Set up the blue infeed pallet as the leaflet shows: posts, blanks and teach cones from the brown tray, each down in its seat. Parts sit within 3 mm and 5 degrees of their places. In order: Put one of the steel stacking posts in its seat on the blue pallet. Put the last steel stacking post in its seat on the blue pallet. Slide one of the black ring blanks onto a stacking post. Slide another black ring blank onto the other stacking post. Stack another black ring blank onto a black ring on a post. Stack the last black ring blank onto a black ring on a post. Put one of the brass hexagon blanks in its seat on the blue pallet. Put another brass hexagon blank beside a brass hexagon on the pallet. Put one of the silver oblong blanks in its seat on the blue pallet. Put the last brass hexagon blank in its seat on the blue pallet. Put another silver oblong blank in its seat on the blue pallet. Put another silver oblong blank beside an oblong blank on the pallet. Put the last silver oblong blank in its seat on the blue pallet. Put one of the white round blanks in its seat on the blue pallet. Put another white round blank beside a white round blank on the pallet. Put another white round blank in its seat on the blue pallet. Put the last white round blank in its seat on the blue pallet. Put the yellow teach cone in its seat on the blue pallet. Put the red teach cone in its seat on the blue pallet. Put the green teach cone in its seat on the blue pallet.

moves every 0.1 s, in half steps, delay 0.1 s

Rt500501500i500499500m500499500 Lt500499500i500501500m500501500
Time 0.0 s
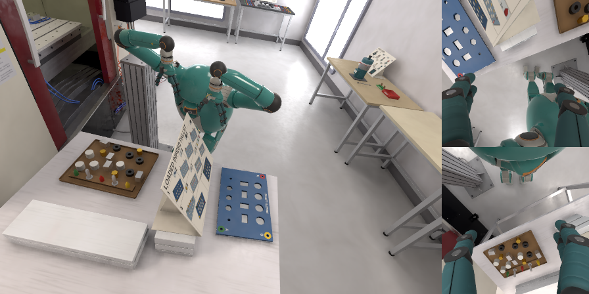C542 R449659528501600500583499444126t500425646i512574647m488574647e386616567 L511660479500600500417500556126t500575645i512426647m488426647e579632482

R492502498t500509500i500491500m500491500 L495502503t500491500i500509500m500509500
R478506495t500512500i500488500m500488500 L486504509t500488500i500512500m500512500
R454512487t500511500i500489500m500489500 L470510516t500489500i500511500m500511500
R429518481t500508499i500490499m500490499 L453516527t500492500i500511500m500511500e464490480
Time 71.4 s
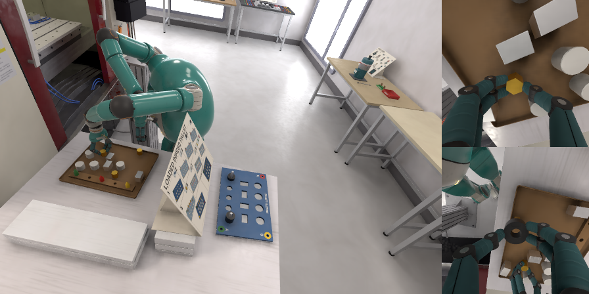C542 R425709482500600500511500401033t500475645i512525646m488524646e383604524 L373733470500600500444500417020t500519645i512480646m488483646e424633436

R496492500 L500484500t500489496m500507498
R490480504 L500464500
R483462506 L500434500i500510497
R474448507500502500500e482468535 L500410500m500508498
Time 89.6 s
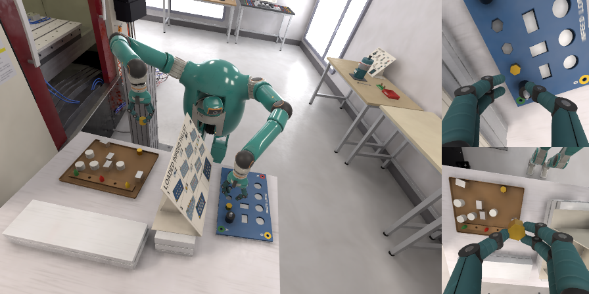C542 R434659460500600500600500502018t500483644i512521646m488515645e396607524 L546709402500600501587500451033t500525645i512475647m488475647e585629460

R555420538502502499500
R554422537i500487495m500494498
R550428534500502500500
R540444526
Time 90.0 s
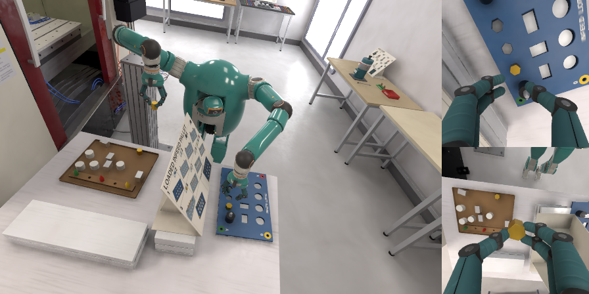C542 R446642468500600500600500500018t500483644i512520646m488515645e400599526 L546709402500600501587500451033t500525645i512475647m488475647e585629460

R525466517e517478504
R511484507 L500500500
R503494501502500499500
hold
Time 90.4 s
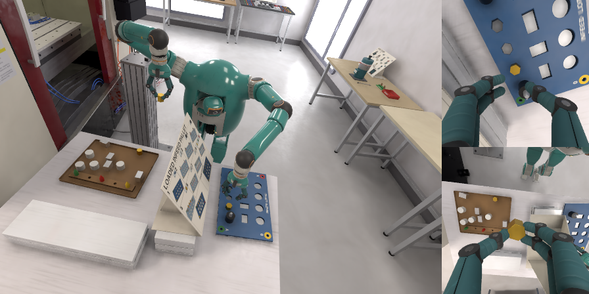C542 R451636471500600500600500500018t500483644i512520646m488515645e404594527 L546709402500600501587500451033t500525645i512475647m488475647e585629460

hold
hold
B500503500
B499508500
B498513499
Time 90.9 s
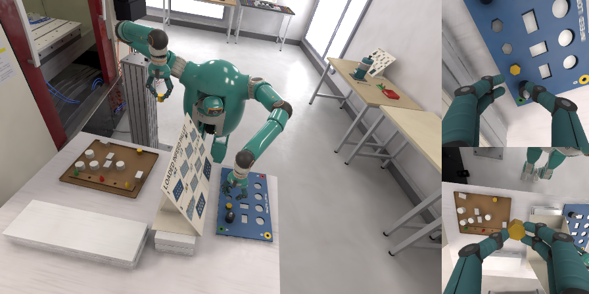C542 R451636471501600500600499500018t500483644i512520646m488515645e404594527 L546709402500600501587500451033t500525645i512475647m488475647e586629460

B497518499
B496523499
B495528500
B495531499
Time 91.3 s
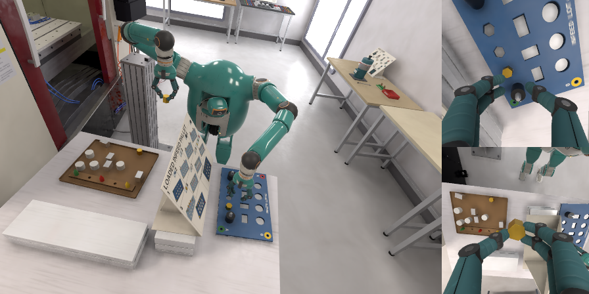C542 R458636471501600500600499500018t500483644i512520646m488515645e411594527 L553709401500600501587500451033t500525645i512475647m488475647e593629460

B495533499
B495535499
B494536499
B494536499
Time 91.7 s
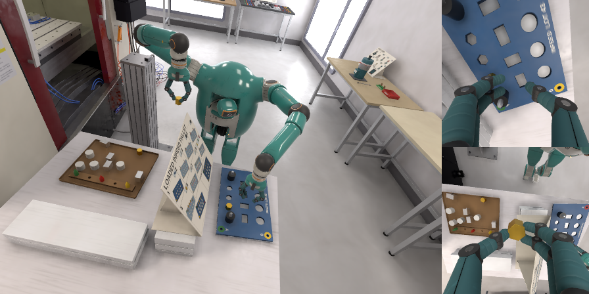C542 R475636470501600500600499499018t500483644i512520646m488515645e430594526 L569709400500600501587500451033t500525645i512475647m488475647e611629458

B495536499
B495534499
B495531499
Ri500486495m500495499 B495529499
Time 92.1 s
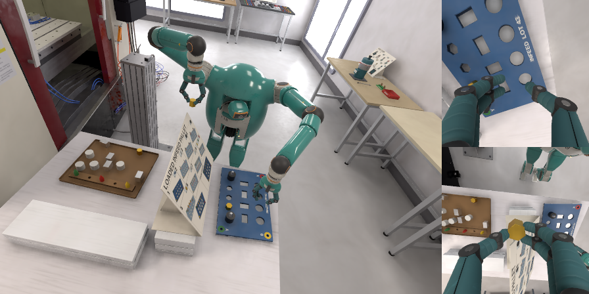C542 R490636469500600500600500499018t500483644i512520646m488515645e445594526 L584709399500600501587500450033t500525645i512475647m488475647e626629457

B496525499
B497520499
B498515500
B499510500
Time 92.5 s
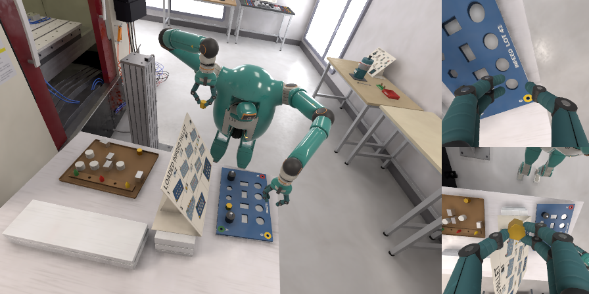C542 R500636469500600500600500499018t500483644i512520646m488516646e452594525 L593709399500600501587500450033t500525645i512475647m488475647e633629457

hold
hold
hold
hold
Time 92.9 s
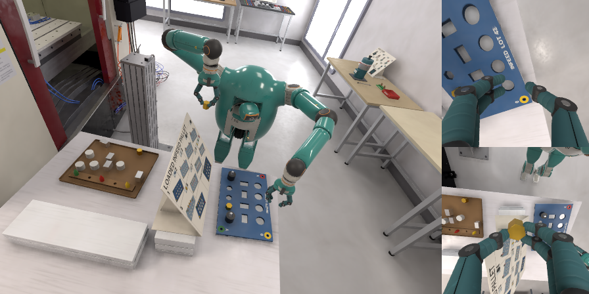C542 R502636469500600500600500499018t500483644i512520646m488516646e455594525 L596709398500600501587500450033t500525645i512475647m488475647e636629456

hold
hold
hold
hold
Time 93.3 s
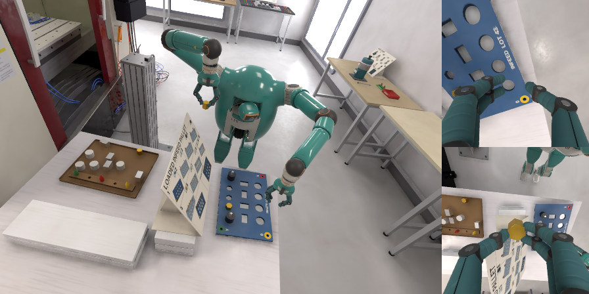C542 R502636469501600500600499499018t500483644i512520646m488516646e455594525 L595709398500600501587500450033t500525645i512475647m488475647e636629456

R506512491
R518528479
R531550464500502500500
R541566453
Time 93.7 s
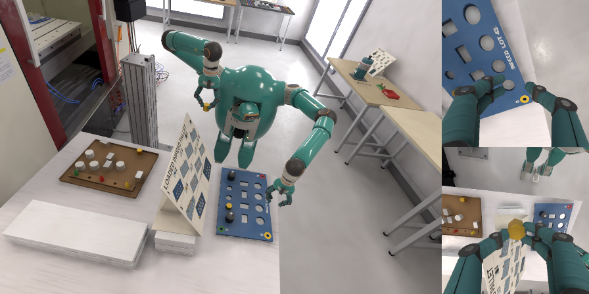C542 R503639467501600500600499499018t500483644i512520646m488516646e456595523 L595709399500600501587500450033t500525645i512475647m488475647e636629456

R546576445500502500500e534516445
R547580444e537520443
R549580443e541526441
R549582443500502500500e544532439
